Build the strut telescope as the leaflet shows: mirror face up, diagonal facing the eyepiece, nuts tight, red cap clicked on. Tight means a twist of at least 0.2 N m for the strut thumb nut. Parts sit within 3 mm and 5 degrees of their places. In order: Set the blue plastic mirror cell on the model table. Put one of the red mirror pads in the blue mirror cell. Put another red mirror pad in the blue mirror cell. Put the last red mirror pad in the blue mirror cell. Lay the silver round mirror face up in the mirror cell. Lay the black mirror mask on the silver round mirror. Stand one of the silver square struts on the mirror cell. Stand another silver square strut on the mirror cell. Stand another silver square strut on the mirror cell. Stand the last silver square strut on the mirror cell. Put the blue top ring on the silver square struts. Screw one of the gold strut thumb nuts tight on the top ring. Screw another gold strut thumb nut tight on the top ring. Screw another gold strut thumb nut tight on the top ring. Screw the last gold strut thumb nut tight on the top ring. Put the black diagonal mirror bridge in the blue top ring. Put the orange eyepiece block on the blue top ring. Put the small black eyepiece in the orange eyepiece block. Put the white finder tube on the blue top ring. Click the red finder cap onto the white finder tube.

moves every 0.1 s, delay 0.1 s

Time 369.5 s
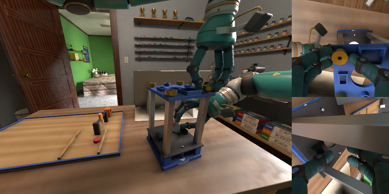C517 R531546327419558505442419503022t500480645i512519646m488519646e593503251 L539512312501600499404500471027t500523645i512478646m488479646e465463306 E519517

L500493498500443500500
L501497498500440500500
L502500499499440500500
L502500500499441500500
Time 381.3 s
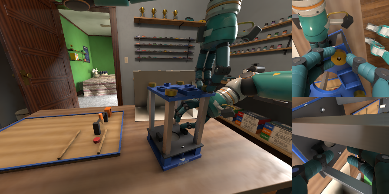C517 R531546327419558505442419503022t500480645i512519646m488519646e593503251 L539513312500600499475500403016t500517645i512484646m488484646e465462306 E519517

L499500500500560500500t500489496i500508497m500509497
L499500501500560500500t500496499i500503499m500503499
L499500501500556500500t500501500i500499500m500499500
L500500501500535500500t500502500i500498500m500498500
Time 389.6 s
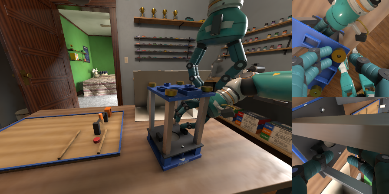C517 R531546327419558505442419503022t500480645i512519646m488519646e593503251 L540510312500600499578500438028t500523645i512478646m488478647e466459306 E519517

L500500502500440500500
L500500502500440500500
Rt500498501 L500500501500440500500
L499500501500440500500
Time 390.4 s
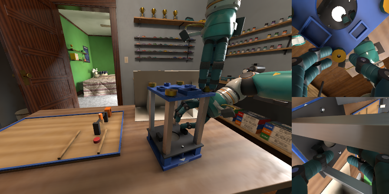C517 R531546327419558505442419503022t500480645i512519646m488519646e593503251 L539511313500600499544501590028t500523645i512478646m488478647e465456305 E519517

L499504500500440500500
L499507501500441500500
L499506500499441500500
L499502500500445500500t500496500i500504500m500504500
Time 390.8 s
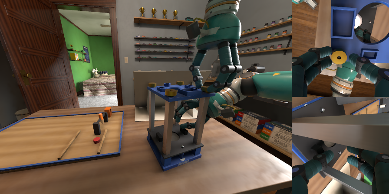C517 R531546327419558505442419503022t500480646i512519646m488519646e593503251 L539513313500600499458501591028t500523645i512478646m488478647e464454305 E519517

L499500500500465500500i500505500m500505500
L500500500500487500500t500495500m500505500
L500500500t500498499i500502499m500502499
Lt500490496i500508497m500508497
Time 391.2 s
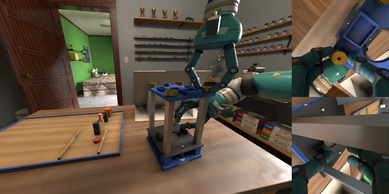C517 R531546327419558505442419503022t500480646i512519646m488519646e593503251 L539513313500600499424501565021t500519645i512481647m488482647e464453305 E519517

Lt500487494i500510496m500510496
L500500500500504500500t500486494i500511496m500510496
L500500500500524500500t500486494i500512496m500511496
L501500501500546500500t500484494i500513496m500512496
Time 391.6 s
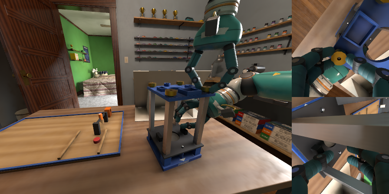C517 R531546327419558505442419503022t500480646i512519646m488519646e593503251 L538513313500600499428501570017t500517644i512483646m488484646e464453305 E519517

L501499501500557500500m500513496
Rt500497500 L501499500500558500500t500483493i500514495m500513495
L501500500500558500500t500482492i500516494m500515494
L501500500500558500500t500481491
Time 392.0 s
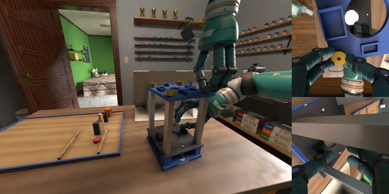C517 R531546327419558505442419503022t500480645i512519646m488519646e593503251 L539513313500600499503501600016t500516644i512483646m488484646e465456305 E519517

L501500500500559500500i500515494
Rt500498501 L501500500500559500500t500483493i500514495m500514495
L501500499500559500500t500484493i500513495m500513495
L501500499500558500500t500485493
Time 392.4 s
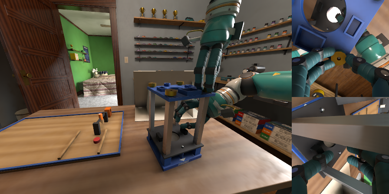C517 R531546327419558505442419503022t500480645i512519646m488519646e593503251 L539513313500600499579501562016t500516644i512483646m488484646e465458305 E519517

L501500499500559500500t500485494m500512496
L500500499500559500500i500512496
L500500499500559499500
L500500499500551499500t500486494
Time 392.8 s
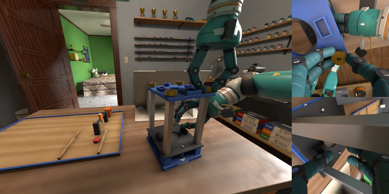C517 R531546327419558505442419503022t500480645i512519646m488519646e593503251 L540513312499600499598500479016t500516644i512483646m488484646e466459305 E519517

Rt500498501 L500500500500514500500m500511496
L500500501500474500500t500489496i500510497m500509497
L500500501500455500500t500492497i500507498m500507498
L500500501500455500500
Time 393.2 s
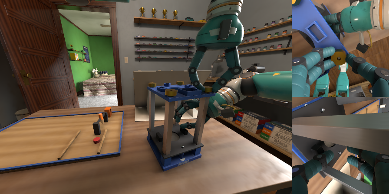C517 R531546327419558505442419503022t500480646i512519646m488519646e593503251 L540513312500600499597500475016t500517645i512483646m488484646e465459306 E519517

L500500501500471500500
L500500500500489500500
hold
hold
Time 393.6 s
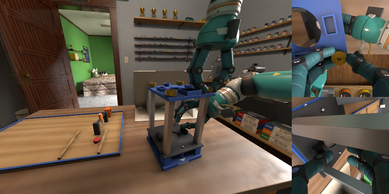C517 R531546327419558505442419503022t500480646i512519646m488519646e593503251 L539513312500600499599500511017t500517645i512483646m488484646e465459306 E519517

Lt500490496i500509497m500508497
Lt500484493i500513495m500513495
Lt500483492i500514494
L500502500t500482492i500515494m500515494
L500503500500504500500t500482492
L500503500500524500500
L500502499500546500500t500478490i500518493m500517493
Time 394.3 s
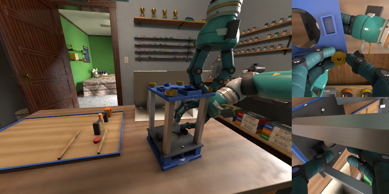C517 R531546327419558505442419503022t500480646i512519646m488519646e593503251 L540513312500600499600500504015t500516644i512484646m488485646e465459306 E519517

L500502499500558500500t500476488i500520492m500519492
L500502499500560500500t500473486i500522491m500521491
L499502499500560500500t500474486
Rt500497500 L499502499500560500500
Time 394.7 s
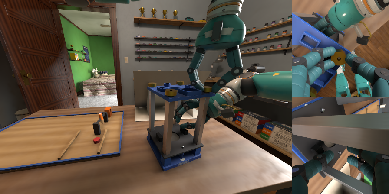C517 R531546327419558505442419503022t500480646i512519646m488519646e593503251 L539513312500600500570500429015t500516644i512484646m488485646e465460306 E519517

L499502500500558500500t500475487
L499501500500556500500
L499501500500554500500
L499500501500550500500
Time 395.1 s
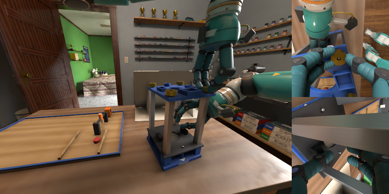C517 R531546327419558505442419503022t500480645i512519646m488519646e593503251 L539513312500600500483500401014t500516644i512484646m488485646e465461306 E519517

L499500501500532500500
L500500500500512500500
hold
Rt500498501
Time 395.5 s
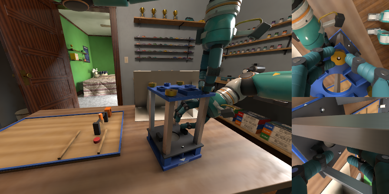C517 R531546327419558505442419503022t500480645i512519646m488519646e593503251 L539513312500600500457500410014t500516644i512484646m488485646e464462306 E519517

L500500500499502500500t500476488i500521491m500519492
L500500500500511500500
Rt500498501 L500500500500519500500
L500500500500515500500
hold
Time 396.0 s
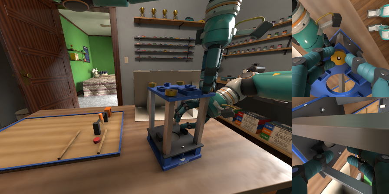C517 R531546327419558505442419503022t500480645i512519646m488519646e593503251 L539513312500600500444500417014t500516644i512483646m488485646e464462306 E519517

hold
Lt500482492i500516494m500514495
Lt500494497i500506498m500505498
Lt500501500i500499500m500499500
Lt500502500i500498500m500498500
Rt500498501 Lt500503500i500497500m500497500
Lt500503500i500497500m500496500
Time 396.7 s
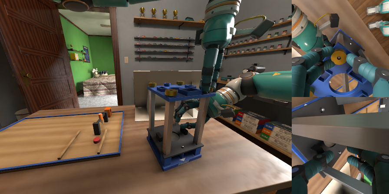C517 R531546327419558505442419503022t500480645i512519646m488519646e593503251 L538513312500600500440500420019t500518645i512481646m488484646e464462306 E519517

hold
Lt500501500
hold
hold
L500493501
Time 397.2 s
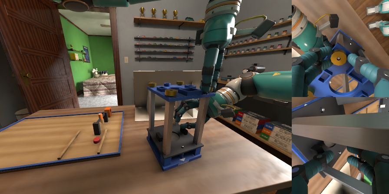C517 R531546327419558505442419503022t500480646i512519646m488519646e593503251 L539513312500600500440500420025t500521645i512478646m488480646e464462306 E519517

L499486501
L494483503500499500500
L486484507500497500500t500501500m500499500
Rt500498500 L474488513500492500500t500502501m500498500
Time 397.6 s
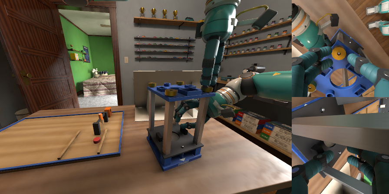C517 R531546327419558505442419503022t500480646i512519646m488519646e593503251 L538508312500600500440500420025t500521645i512478646m488480646e464459306 E519517

L464494518500489500500i500499500
L458502521499488500500t500502501
L456506522499487500500
L458508521500487501500t500501500
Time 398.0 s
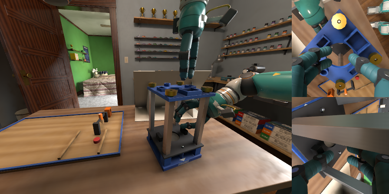C517 R531546327419558505442419503022t500480645i512519646m488519646e593503251 L524505319501600500452500412028t500523645i512478647m488478646e450458310 E519517

L462506519500489501500
L469505515500491500500
Rt500497501 L477504511500494500500
L488502506500497501500
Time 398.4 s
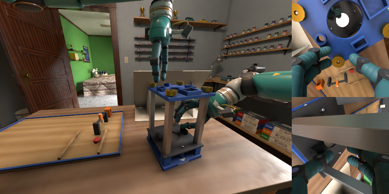C517 R531546327419558505442419503022t500480645i512519646m488519646e593503251 L507508327501600500468500405029t500524646i512477647m488478646e435460311 E519517

hold
hold
hold
hold
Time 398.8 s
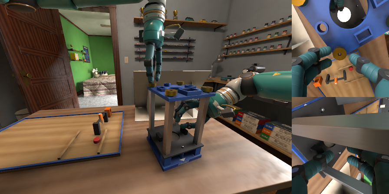C517 R531546327419558505442419503022t500480645i512519646m488519646e593503251 L504509329500600500470500404029t500524645i512477647m488478646e432460311 E519517

L485495506500498500500t500509500i500492500m500491500
L469493511500496500500t500517500i500483500m500482500
L459504514500494499500t500524500i500476500m500476500
L457519515500493500500t500526500i500473500m500473500
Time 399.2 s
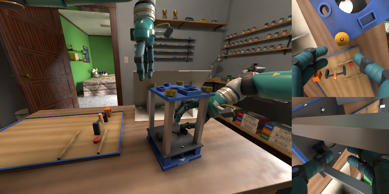C517 R531546327419558505442419503022t500480645i512519646m488519646e592503251 L495507332500600500474500403051t500535646i512467647m488467646e427459310 E519517

Rt500498500 L457528516500492500500t500525500i500472500m500473500
L458531515500492500500t500523500i500474499m500474500
L458532514500492500500i500483499m500483500e468509490
L458532514500492500500t500510499e471507489
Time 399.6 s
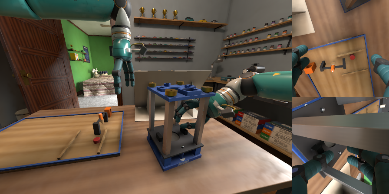C517 R531546327419558505442419503022t500480645i512519646m488519646e593503251 L477519338500600500486500401115t500565646i512434647m488434647e411464307 E519517

Rt500498501 L459532515500493500500t500506499
L459532515500493500500t500503500
L460531514500493500500t500501500
L463528513500493500500
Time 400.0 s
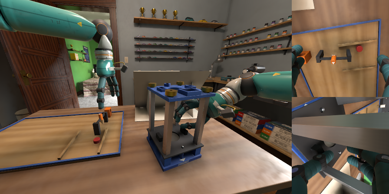C517 R533546329419558503442419502022t500480645i512519646m488519646e595503254 L460534345501600499499500400126t500573646i512429646m488429647e401469302 E519517

Rt500498501 L470522511500495500500
L477516508500497500500
L487509504
hold
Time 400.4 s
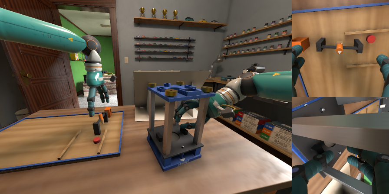C517 R533546329419558503442419502022t500480645i512519646m488519646e595503254 L448542349501600499506499400126t500572646i512429646m488429647e395472298 E519517

hold
hold
hold
L500511500500499500500
L500523500
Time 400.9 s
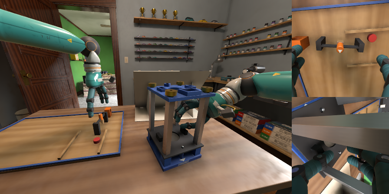C517 R533546329419558503442419502022t500480646i512519646m488519646e595503254 L448543349501600500506500400126t500572646i512429646m488429647e395472298 E519517

L500526500
L501522501
L500520501
L500519500
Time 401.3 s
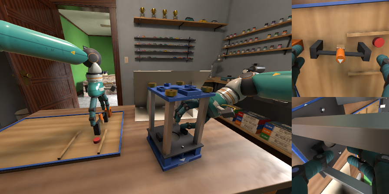C517 R533546329419558503442419502022t500480646i512519646m488519646e595503254 L448553349501600499506499400126t500572646i512429646m488429647e396476299 E519517

L500512500
hold
hold
Lt500496500i500505500m500504500
Lt500495500
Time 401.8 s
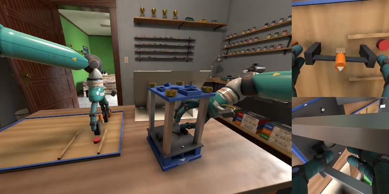C517 R533546329419558503442419502022t500480646i512519646m488519646e595503254 L448557349501600499506499400126t500572646i512429646m488429647e397479299 E519517

Lt500495500i500505500m500504500
Lt500497500i500505500m500504500
Lt500497500i500505500m500504500
Li500505500m500504500
Lt500497500i500505500m500503500
Rt500497500 Lt500502500i500499500m500503500
Li500499500m500503499
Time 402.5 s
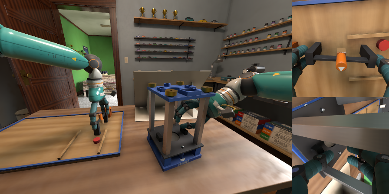C517 R533546329419558503442419502022t500480646i512519646m488519646e595503254 L448557349501600499506499400110t500566646i512439646m488438647e396479299 E519517

Lt500496501i500503501m500501500
Lt500488502i500509501m500504501
Rt500498501 Lt500481502i500514501m500509502
Lt500482502i500515501m500512502
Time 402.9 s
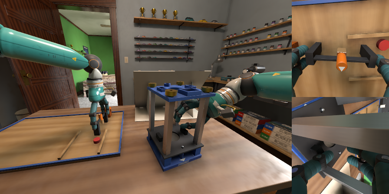C517 R533546329419558503442419502022t500480645i512519646m488519646e595503254 L448557349501600499506499400109t500565646i512439647m488439647e397479299 E519517

Lt500482502i500516502m500513502
hold
hold
Li500516501
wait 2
L500493500
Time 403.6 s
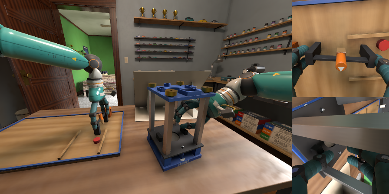C517 R533546329419558503442419502022t500480645i512519646m488519646e595503254 L448557349501600499506499400107t500563646i512440646m488439647e397479299 E519517

L500485500
L500477500500497501500
Rt500498501 L502473499500493501500
L511465496500487500500
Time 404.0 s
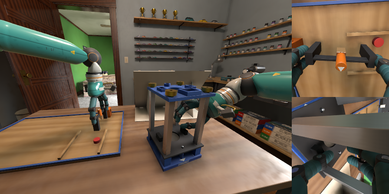C517 R533546329419558503442419502022t500480645i512519646m488519646e595503254 L448550349500600499510499400107t500563646i512440646m488439647e396476299 E519517

L521460493500480500500
L528457490500475500500e511481507
L532457488500474500500
L533458487499474501500
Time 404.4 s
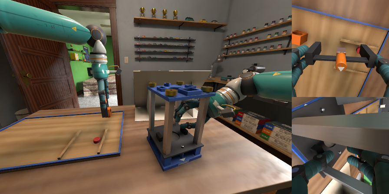C517 R531546327419558505442419503022t500480646i512519646m488519646e593503251 L456532345500600500538500407107t500563646i512440646m488439647e396469301 E519517

L534457488499473501500
L533459488500473500500
L534458488500473500500
L533458488500473500500
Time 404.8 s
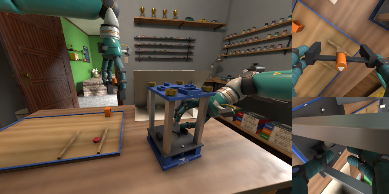C517 R531546327419558505442419503022t500480646i512519646m488519646e593503251 L471514340499600500571500429107t500563646i512440646m488439647e405462304 E519517

L533458488500473500500
L533459488500473500500
L534460487500473500500
Rt500497500 L539468486500472501500e535472500
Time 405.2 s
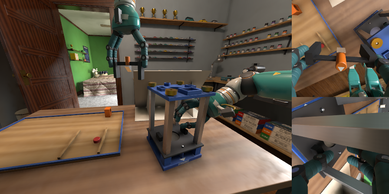C517 R531546327419558505442419503022t500480646i512519646m488519646e593503251 L487493334499600500595501468107t500563646i512440646m488439647e420452308 E519517

L543480484500471501500e537472498
L546497483500473500500
L546515483500477500500i500520502m500503500
Rt500498501 L544521484500479500500
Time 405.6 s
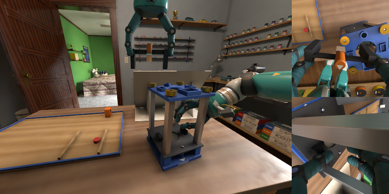C517 R533546329419558503442418502022t500480645i512519646m488519646e595503254 L505491329498600499600502505103t500562646i512439646m488446648e434445308 E519517

L540520486500481500500
L533517488501485500500
L524513491501489499500
L513507495500494499500
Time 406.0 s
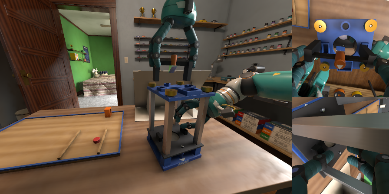C517 R531546327419558505442419503022t500480645i512519646m488519646e593503251 L520498322497600499596503528103t500562646i512438646m488446648e447448308 E519517

hold
hold
L499500500500500500500
hold
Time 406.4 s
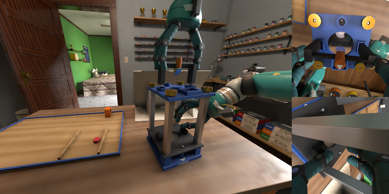C517 R531546327419558505442419503022t500480645i512519646m488519646e593503251 L522500321498600499595502532103t500562646i512438646m488446648e450448308 E519517

L500500500500499500500
L500500499501497499500
L500499498501494498500
L500499499
hold
